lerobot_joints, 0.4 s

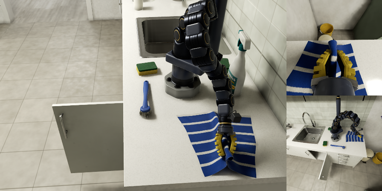R joints -66 20 28 36 -1 -27 145, 253 351 960, 64 47 -60, 60 -80 2, 3. Camera 879 548 1680, -58 -52 -62, -66 75 -1
{"j1.pos": -66.2, "j2.pos": 19.8, "j3.pos": 28.5, "j4.pos": 35.7, "j5.pos": -1.3, "j6.pos": -27.3, "j7.pos": 145.1, "grip.pos": 3}

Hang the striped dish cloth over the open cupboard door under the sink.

{"j1.pos": -59.6, "j2.pos": 13.8, "j3.pos": 22.9, "j4.pos": 36.0, "j5.pos": 13.5, "j6.pos": -22.1, "j7.pos": 134.7, "grip.pos": 5}
